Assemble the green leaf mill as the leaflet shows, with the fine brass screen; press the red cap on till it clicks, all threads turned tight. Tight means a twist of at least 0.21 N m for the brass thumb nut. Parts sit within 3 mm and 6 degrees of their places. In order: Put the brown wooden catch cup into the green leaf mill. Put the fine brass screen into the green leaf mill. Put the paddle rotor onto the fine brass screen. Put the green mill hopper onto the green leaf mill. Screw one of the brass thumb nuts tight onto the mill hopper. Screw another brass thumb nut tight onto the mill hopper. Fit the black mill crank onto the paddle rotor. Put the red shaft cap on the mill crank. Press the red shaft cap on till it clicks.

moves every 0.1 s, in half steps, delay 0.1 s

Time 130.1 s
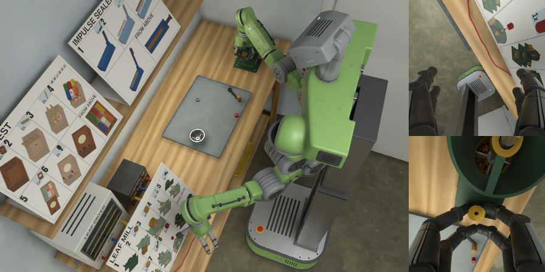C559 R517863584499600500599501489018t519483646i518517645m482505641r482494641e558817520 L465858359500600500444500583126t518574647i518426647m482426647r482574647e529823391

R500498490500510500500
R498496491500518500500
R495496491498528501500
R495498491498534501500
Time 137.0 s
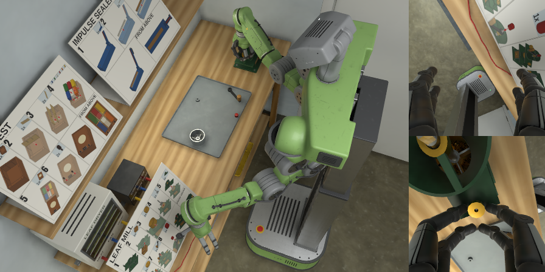C559 R514863584499600499569500427029t519477646i518522646m482511642r482490643e555821523 L465858359500600500444500583126t518574647i518426647m482426647r482574647e529823391

R508496494500458500500r500493503
R511496494500450500500m500504501r500496501
R510494500501452502500
R513496513501470502500m500502500r500498500
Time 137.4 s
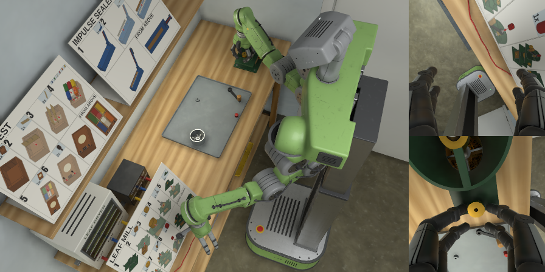C559 R515862584499600499585500447029t519477647i518523647m482521646r482479646e556819522 L465858359500600500444500583126t518574647i518426647m482426647r482574647e529823391

R509498528
R487500523
R463500501
R465498469
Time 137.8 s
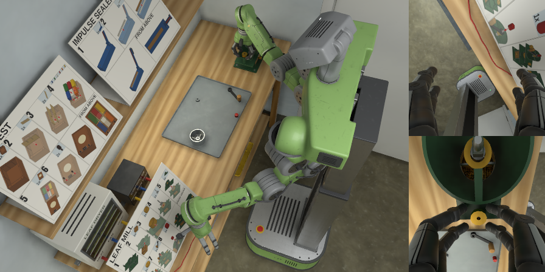C559 R515862588499600499591501459030t519477647i518523647m482523646r482477646e555818524 L465858358500600500444500583126t518574647i518426647m482426647r482574647e529823391

R484498441i500494499
R514498440i500487498
R541496462500500500500i500487498
R554498501i500496500
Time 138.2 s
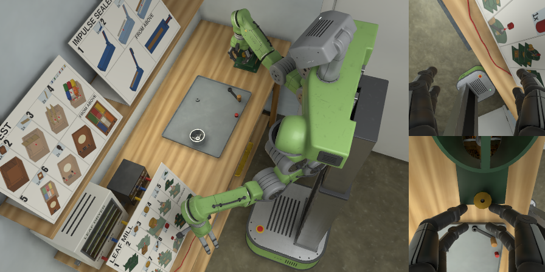C559 R513862580499600500591501459032t519477647i518525647m482523646r482477646e556819519 L465858359500600500444500583126t518574647i518426647m482426647r482574647e529823391

R548500536i500501500
R521502560
R494504563t502510497
R466502534t501511497
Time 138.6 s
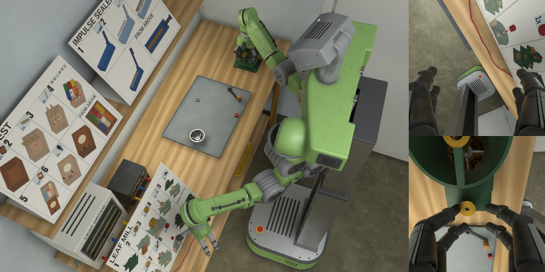C559 R519862584499600500592501460037t518469648i518522646m482523646r482477646e558819521 L465859358500600501444500583126t518574647i518426647m482426647r482574647e529823391

R449498497t500503499
R459496458t500500501
R482494435t500498501
R513496439i500489498
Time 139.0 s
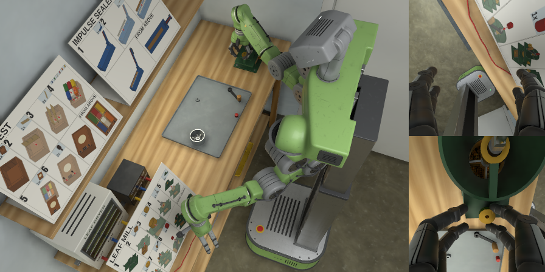C559 R512862587500600500591500459038t519478646i518533648m482523646r482477646e554818524 L465858360500600500445500583126t518574647i518426647m482426647r482574647e529823391

R543498464i500489498
R555502502i500497500
R548502539
R520500561
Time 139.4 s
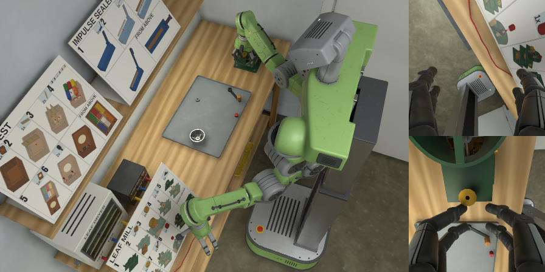C559 R517862578499600500591501460031t518475647i518522646m482523646r482477646e559820517 L465858358500600501444500583126t518574647i518426647m482426647r482574647e529823391

R494502563t501510498i500501500
R466500534t501511498
R449498497t500503499
R459496458t500499500
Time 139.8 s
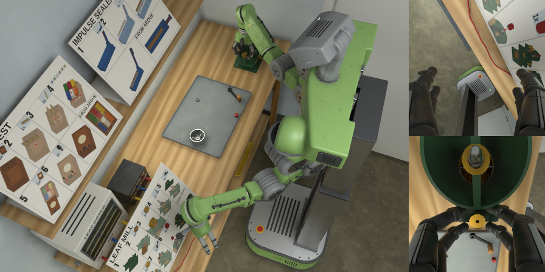C559 R516862589499600499591500459029t518477646i518523647m482523646r482477646e556818525 L465858359500600500444500583126t518574647i518426647m482426647r482574647e529823391

R483496437t500498500
R513498439i500489498
R543498464i500489498
R554500504i500497499
